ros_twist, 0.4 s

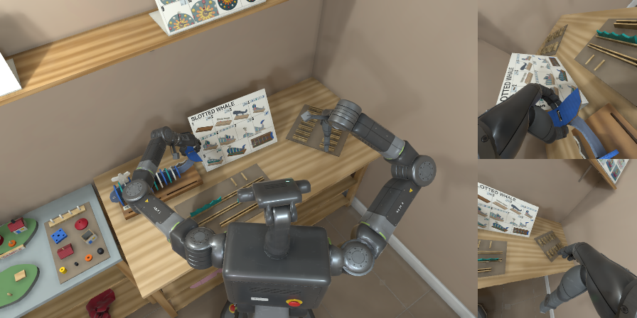R 409 -157 517, 0 0 -100, 100 0 0, 96, tips 15 -12 123, 21 106 124, 4 106 125, -13 107 122, -28 104 102. L 591 398 169, 17 10 -98, -53 85 -1, 40, tips 14 -16 124, 23 -72 125, 6 -70 125, -10 -43 55, -22 -42 51. Base. Camera -366 35 1360, 61 9 -79, 8 -100 -4

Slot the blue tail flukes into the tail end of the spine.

right_twist: {linear: {x: 0.000, y: 0.000, z: 0.000}, angular: {x: 0.00, y: 0.00, z: 0.00}}
right_gripper: {position: 0.096}
right_thumb: {thumb_x: 0.000, thumb_y: 0.000, thumb_z: 0.000}
right_index: {index_x: 0.000, index_y: 0.000, index_z: 0.000}
right_middle: {middle_x: 0.000, middle_y: 0.000, middle_z: 0.000}
right_ring: {ring_x: 0.000, ring_y: 0.000, ring_z: 0.000}
right_little: {little_x: 0.000, little_y: 0.000, little_z: 0.000}
left_twist: {linear: {x: 0.001, y: 0.002, z: -0.006}, angular: {x: -0.04, y: 0.06, z: 0.00}}
left_gripper: {position: 0.025}
left_thumb: {thumb_x: 0.000, thumb_y: 0.000, thumb_z: 0.000}
left_index: {index_x: 0.000, index_y: 0.000, index_z: 0.000}
left_middle: {middle_x: 0.000, middle_y: 0.000, middle_z: 0.000}
left_ring: {ring_x: 0.000, ring_y: 0.000, ring_z: 0.000}
left_little: {little_x: 0.000, little_y: 0.000, little_z: 0.000}
cmd_vel: {linear: {x: 0.000, y: 0.000}, angular: {z: 0.000}}
